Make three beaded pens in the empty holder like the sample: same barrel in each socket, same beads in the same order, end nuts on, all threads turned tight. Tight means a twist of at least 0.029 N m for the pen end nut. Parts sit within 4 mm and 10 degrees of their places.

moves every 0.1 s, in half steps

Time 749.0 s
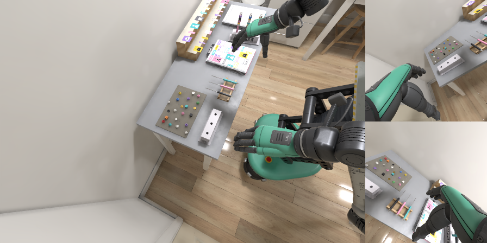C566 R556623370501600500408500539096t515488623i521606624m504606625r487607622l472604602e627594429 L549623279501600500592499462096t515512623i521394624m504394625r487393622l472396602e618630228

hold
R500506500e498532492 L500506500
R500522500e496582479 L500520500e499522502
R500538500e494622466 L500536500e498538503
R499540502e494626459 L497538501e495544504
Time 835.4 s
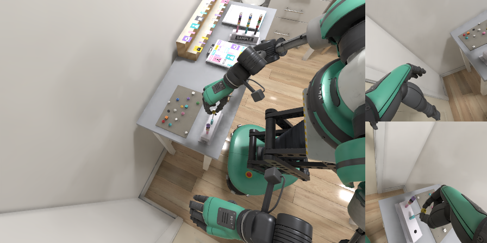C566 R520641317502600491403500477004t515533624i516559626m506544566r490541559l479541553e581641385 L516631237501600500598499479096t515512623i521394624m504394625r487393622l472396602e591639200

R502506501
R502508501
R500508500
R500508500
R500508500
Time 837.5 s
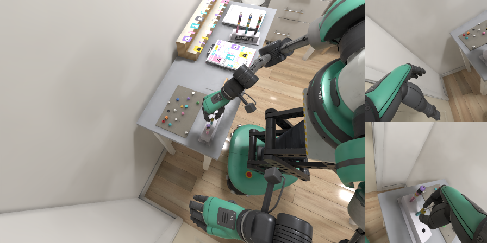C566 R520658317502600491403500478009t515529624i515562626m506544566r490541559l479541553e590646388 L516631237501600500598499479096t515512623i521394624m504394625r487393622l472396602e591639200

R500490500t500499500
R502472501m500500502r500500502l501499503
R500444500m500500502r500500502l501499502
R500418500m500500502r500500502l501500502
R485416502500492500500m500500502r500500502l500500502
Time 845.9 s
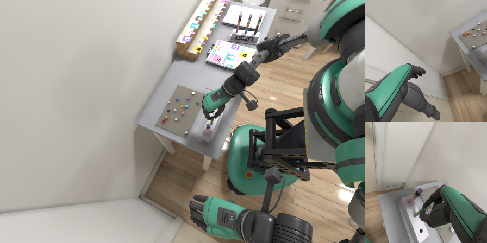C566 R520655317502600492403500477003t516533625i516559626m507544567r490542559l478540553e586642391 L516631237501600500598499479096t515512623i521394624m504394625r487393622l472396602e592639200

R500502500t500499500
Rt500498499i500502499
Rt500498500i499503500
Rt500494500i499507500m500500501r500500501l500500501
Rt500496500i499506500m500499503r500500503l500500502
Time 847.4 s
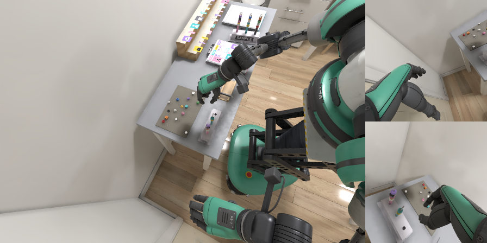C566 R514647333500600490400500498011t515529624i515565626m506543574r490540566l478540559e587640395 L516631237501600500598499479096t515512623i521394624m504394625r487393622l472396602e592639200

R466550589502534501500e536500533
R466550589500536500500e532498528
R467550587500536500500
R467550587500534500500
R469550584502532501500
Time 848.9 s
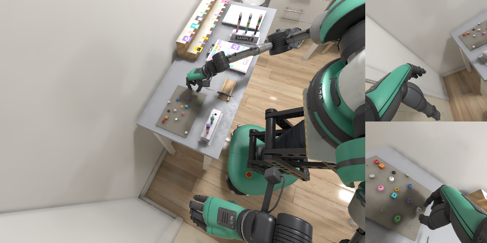C566 R502675365496600492409500542011t515529625i515565626m506543574r490540566l479539559e599643401 L516631237501600500598499479096t515512623i521394624m504394625r487393622l472396602e592639200

R493520489
R494520494
R498518496
R498516499t500503500i501495500
R500512500t500505500i501493500
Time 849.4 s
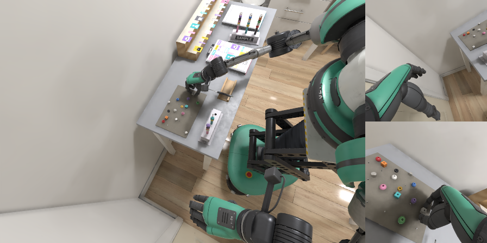C566 R500679364496600492409500542008t515530625i516563626m506543574r490540566l479539559e598644399 L516631237501600500598499479096t515512623i521394624m504394625r487393622l472396602e592639200

R502508501t500505500i501493500
Rt500505500i501492500
Rt500505500i501492499
Rt500501499i500495498
Rt500506498i501492497m500500499r500500499l500500499
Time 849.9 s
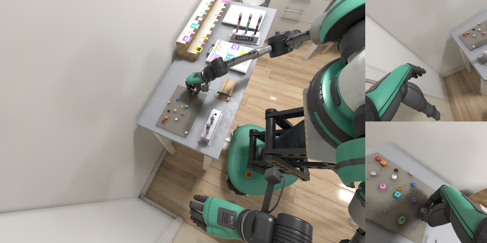C566 R500679364496600492409500542003t515533625i516558626m506543574r490540566l479539559e599644399 L516631237501600500598499479096t515512623i521394624m504394625r487393622l472396602e592639200

Ri501492497m500500497r500500497l500500497
Rt500508498
Rt501507498m500500497r500500497
Rm500500497r500500497l500501498
Rm500500497l500501498
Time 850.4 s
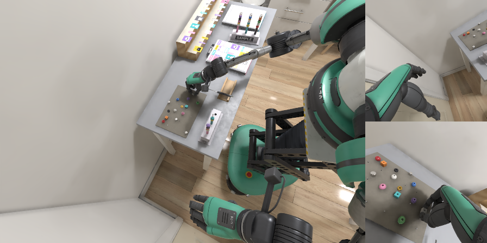C566 R500680364496600492409500542002t515534624i516557626m506544570r490540561l478540556e599644399 L516631237501600500598499479096t515512623i521394624m504394625r487393622l472396602e592639200

R500502500
R500500500m500500497r500501498l500500498
R501498498
R501496498
R500492500
R500486500
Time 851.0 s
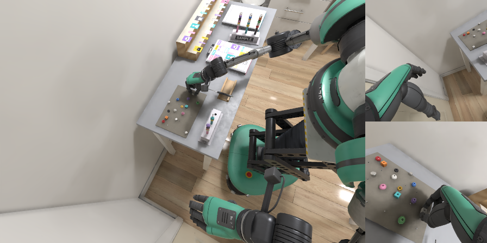C566 R500679364496600492409500542002t515534624i516557626m506544566r490541559l478540553e598644399 L515631237501600500598499479096t515512623i521394624m504394625r487393622l472396602e592639200

R501474498
R504462493500498500500e490490508
R513448475500492500500e486488508
R520440454500486500500
R526430441500482500500
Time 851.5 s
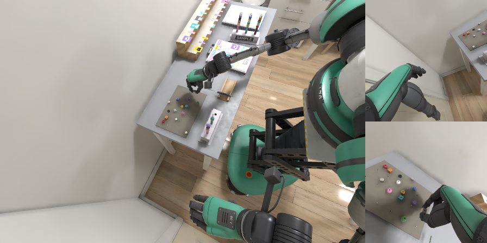C566 R502669359496600492407500537002t515534624i516557626m506544566r490541559l478540553e596642400 L515631237501600500598499479096t515512623i521394624m504394625r487393622l472396602e592639200

R530426434500480500500
R531424432501480498500
R529424431501480498500
R528422433500480500500
R529424431498480499500
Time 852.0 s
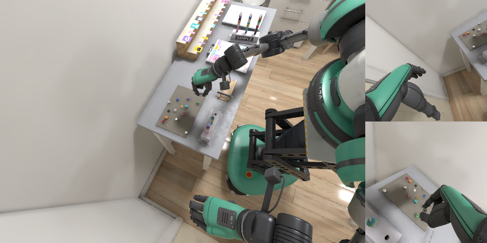C566 R510649342498600492402499520002t515534624i516557626m506544566r490541559l478540553e587640395 L516631237501600500598499479096t515512623i521394624m504394625r487393622l472396602e592639200

R531432428498480499500
R534444423500480500500
R535462421500484500500
R534480423501488498500
R527498439501492498500
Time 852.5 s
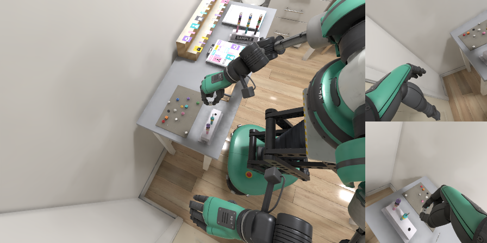C566 R518637322499600491400500506002t515534624i516557626m506544566r490541559l478540553e577639385 L516631237501600500598499479096t515512623i521394624m504394625r487393622l472396602e592639200

R517510459e493502484
R508520482498498499500
R503520495
R500516500
hold
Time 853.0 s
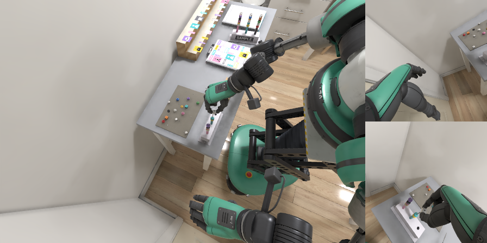C566 R520641317500600491400500503002t515534624i516557626m506544566r490541559l478540553e577640383 L516631237501600500598499479096t515512623i521394624m504394625r487393622l472396602e592639200

hold
hold
R499502502
R499506502
R499508502
R500508500
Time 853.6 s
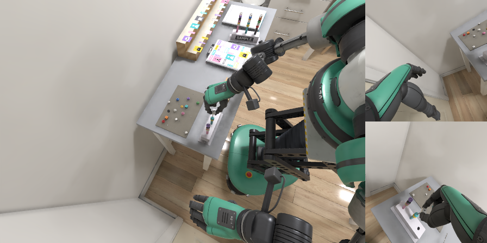C566 R520642317500600491400500504002t515534624i516557626m506544566r490541559l478540553e578640383 L516631237501600500598499479096t515512623i521394624m504394625r487393622l472396602e592639200

R500508500
R500508500
hold
R500502500
hold
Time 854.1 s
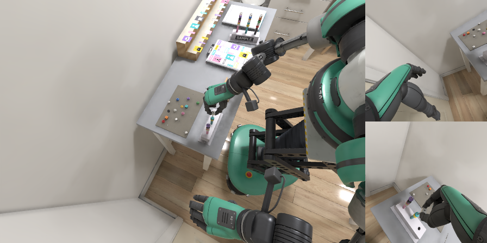C566 R520644317500600491400500503002t515534624i516557626m506544566r490541559l478540553e579641384 L516631237501600500598499479096t515512623i521394624m504394625r487393622l472396602e592639200

hold
hold
hold
R500514500
R500530500
R502538501
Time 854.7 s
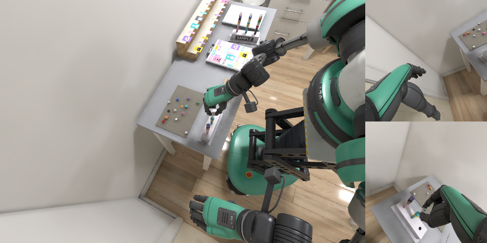C566 R520647317500600491400501503002t515534624i516557626m506544566r490541559l478540553e580641384 L516631237501600500598499479096t515512623i521394624m504394625r487393622l472396602e592639200

R502534501t502505499i501494499
R503524499t500502500i500498500
R501510498t500499500i500501500
hold
Rt500498499i500502499
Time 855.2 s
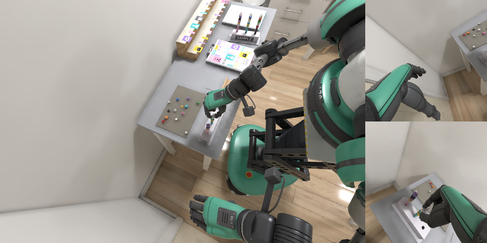C566 R520652317500600491400500503004t515532625i516559627m506544566r490541559l478540553e583643385 L516631237501600500598499479096t515512623i521394624m504394625r487393622l472396602e592639200

R500500500t500498500i500503500
Rt500494500i499508499m500500501r500500501l500500501
Rt500495500i499506499m500500504r500500502l500500503
Rt500498500m500500505
R500496500t500501500m500500505r500500502l500500503
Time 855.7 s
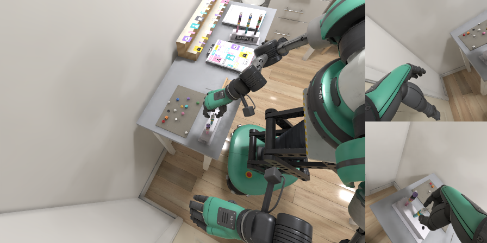C566 R520652317500600491400500503012t515527624i515565625m506543570r490541561l478540556e583643385 L516631237501600500598499479096t515512623i521394624m504394625r487393622l472396602e592639200

R500480500m500499503r500500502
R499462502i500499500m500500502l500500502
R494444506502494501500m500500502r499500502
R490438508502488501500r499500502
R491458507
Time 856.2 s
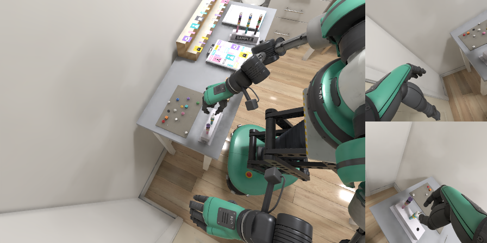C566 R519642318500600492400500500011t515529624i515565625m506543573r490541564l478540558e578640384 L516631237501600500598499479096t515512623i521394624m504394625r487393622l472396602e592639200

R498484503r500500502l501499501
hold
R500498500
Rr500499501
Rt499496501i499506502
Rt500484502i499519502
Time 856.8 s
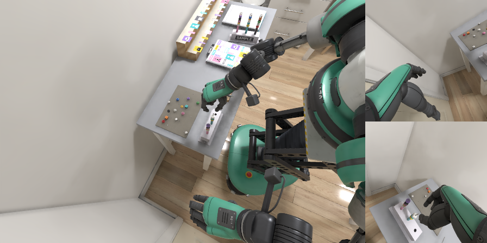C566 R518640318500600492400500498012t515528625i515566626m506543574r490540566l479539559e577639384 L516631237501600500598499479096t515512623i521394624m504394625r487393622l472396602e592639200

Rt500470501i500531500
Rt500466498i500533497
Rt500473496i501523496
Rt500485497
hold
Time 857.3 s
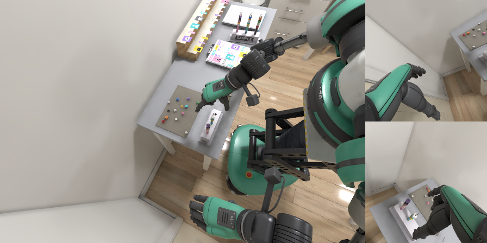C566 R518640318500600492400500498069t515489623i515604624m506543574r490540566l479539559e577639384 L516631237501600500598499479096t515512623i521394624m504394625r487393622l472396602e592639200

hold
hold
R495504504500494500500t500505501i500488502
R489510510500488500500t500510502i500483499
R481518517500482500500t500513501i500483495
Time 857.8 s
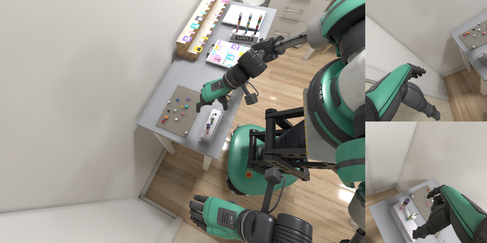C566 R517641319501600492400500493058t515494624i515591624m506543574r490540566l479539559e578639385 L516631237501600500598499479096t515512623i521394624m504394625r487393622l472396602e592639200

R476520521501476503500t500512499i500487487
R471524525501472503500t500511494i501488485
R469526526501470503500t500511488i501489489e514490536
R466528526502468501500t501511484i501490495
R466526526503468502500t501510487i501491499
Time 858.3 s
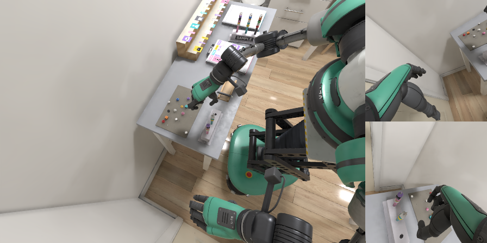C566 R509648326502600494406499467030t516513611i517573608m506543574r490540566l479539559e582637393 L516631237501600500598499479096t515512623i521394624m504394625r487393622l472396602e592639200

R466526526502468504500t501511493i501495500
R468528527501468503500t501511498i501495500
R468528527501468503500t501511499i500495500
R468528527501468503500t500499499i500498499r500500499
R466528526501468503500t499498499i500497499m500500497r500500497l500500498
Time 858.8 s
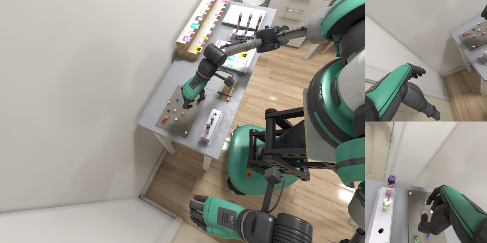C566 R501655332501600495419498442015t517524606i517566608m506543574r490540566l479539559e582635398 L516631237501600500598499479096t515512623i521394624m504394625r487393622l472396602e592639200

R466528526502468501500t500498500i500499500m500500501r500501500l500500501
R466528526503468502500t500503500m500500501r500500501l500500501
R469528526503466502500t501504500
R469528526502466504500t501505500
R466528526501468503500t500501499i500498499
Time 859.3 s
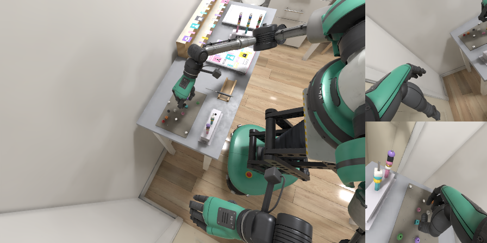C566 R493663339501600498439499421012t517527606i517565608m506543574r490540566l478539560e578632397 L516631237501600500598499479096t515512623i521394624m504394625r487393622l472396602e592639200

R466530526502468501500t500502499i501496498m500500497r500500497l501500498
R468528527503468502500t500499500i500499500m500501500r500501500l501500500
R470530524502470504500t500502500i500498500m500500499r500500499l500500499
R473532521501474503500t500501501i499502501m500500502r500500501l500500501
R478534517502478501500r500500501
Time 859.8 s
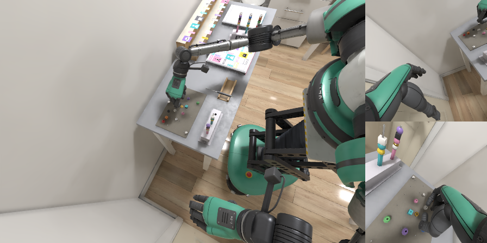C566 R485671346501600499462499408009t517529606i518563607m507543574r490540565l479539559e571628392 L516631237501600500598499479096t515512623i521394624m504394625r487393622l472396602e592639200

R485536514502484501500
R491538507502492501500i500501500
R496534502
R500520500
hold
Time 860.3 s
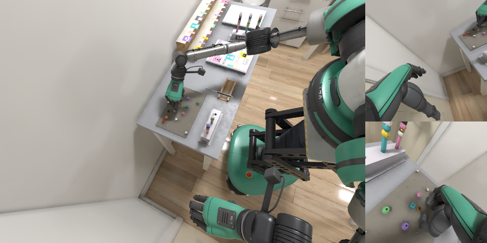C566 R483678347500600500467500406010t517529607i518565608m507543574r490540566l479539560e569628388 L516631237501600500598499479096t515512623i521394624m504394625r487393622l472396602e592639200

hold
R500500500
R501502498
R507508497
R511514493
R510518494
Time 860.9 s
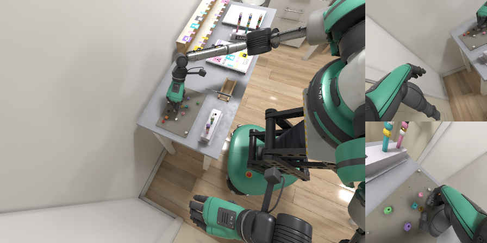C566 R484680346500600500466500406010t517529607i518565608m507543574r490540566l479539560e570629388 L515631237501600500598499479096t515512623i521394624m504394625r487393622l472396602e592639200

R508518495
R504518498
R501518498t500503500i500497500
R500512500t500505500i500495500
R500508500
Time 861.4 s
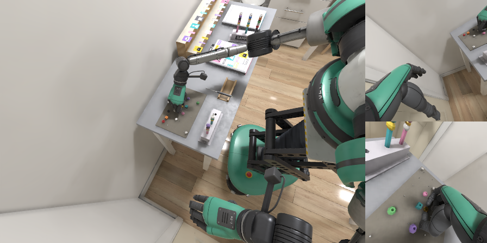C566 R485684346500600500467500406007t517531607i518562608m507543574r490540566l479539560e571631387 L515631237501600500598499479096t515512623i521394624m504394625r487393622l472396602e592639200

Ri500495500
Rt500502500i500495500
hold
Rt500499499i500499499
Rt501501498i501498498m500500497r500500497l500500498
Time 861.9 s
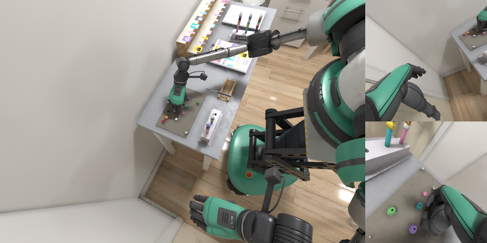C566 R485684345500600500467500406002t517533607i518558608m507543574r490540566l479539560e571631387 L516631237501600500598499479096t515512623i521394624m504394625r487393622l472396602e592639200

hold
Rt501503499i501497499m500500497r500500497l501500497
Rm500500497r500500497
R502498501m500500497r500500497l501501498
R502492501i500497499m500500497l500500498
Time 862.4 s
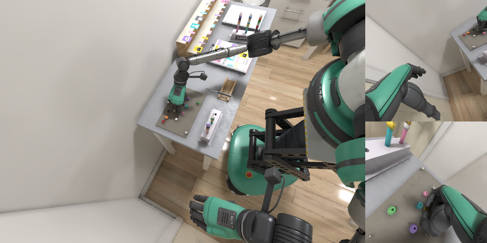C566 R485685346500600500467500406002t518534606i519558608m507543570r490540562l479539556e571631387 L516631237501600500598499479096t515512623i521394624m504394625r487393622l472396602e592639200

R500486500m500500497r500501498l500501498
R498480499
R500478500
R503478499
R505478496500504500500
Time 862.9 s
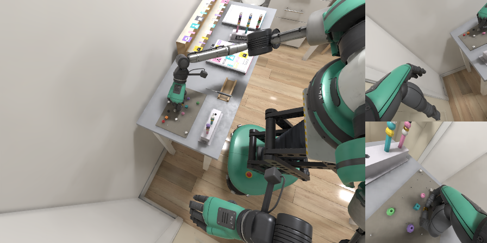C566 R485680346500600500466500406002t518534606i519558608m507543567r490541560l479540554e571630389 L516631237501600500598499479096t515512623i521394624m504394625r487393622l472396602e592639200

R511472490500510500500
R520466486500518500500
R528456480500526500500
R534448474498532499500
R536444470498536499500e528504531
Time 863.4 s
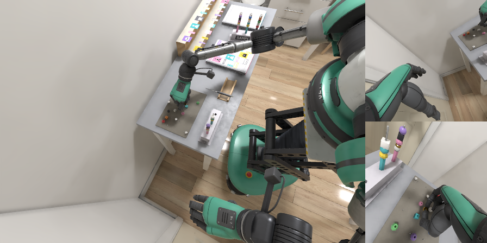C566 R490671341500600500450500413002t518534606i519558608m507543567r490541560l479540554e577632394 L516631237501600500598499479096t515512623i521394624m504394625r487393622l472396602e592639200

R538444471498538499500
R538444471500538500500
R539444470501538498500
R537444469499536497500
R538444471498536499500
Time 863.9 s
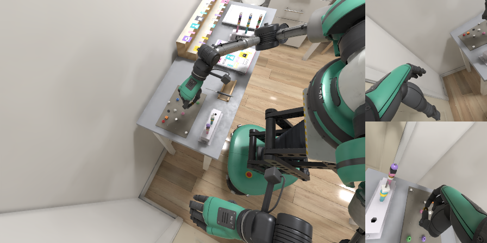C566 R500656334500600500425500434002t518534606i519558608m507543567r490541560l479540554e581633399 L516631237501600500598499479096t515512623i521394624m504394625r487393622l472396602e592639200

R538444471498538499500
R539444470501538498500
R544450465501536498500
R550456460500536500500
R554472456498534499500
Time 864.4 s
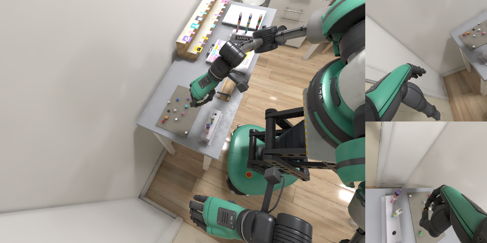C566 R510643326499600500407499462002t518534606i519558608m507543567r490541560l479540554e579634395 L516631237501600500598499479096t515512623i521394624m504394625r487393622l472396602e592639200

R555486454499528497500
R545500464501520498500
R529510478501512498500
R513518489
R504522498
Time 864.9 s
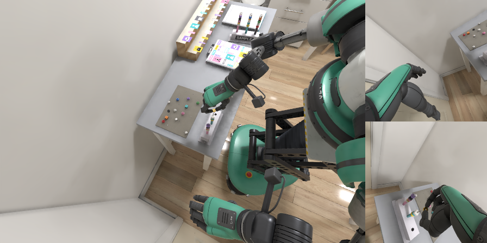C566 R520643318500600500403500478002t518534606i519558608m507543567r490541560l479540554e578637389 L516631237501600500598499479096t515512623i521394624m504394625r487393622l472396602e592639200

R500516500
R499506502
hold
hold
R500502500
R500506500
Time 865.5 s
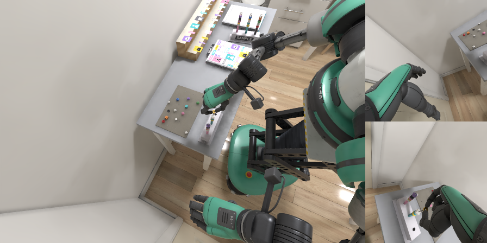C566 R520645318500600500403500477002t518534606i519558608m507543567r490541560l479540554e579637390 L516631237501600500598499479096t515512623i521394624m504394625r487393622l472396602e592639200

R500508500
R499508502
R500508500
R500508500
hold
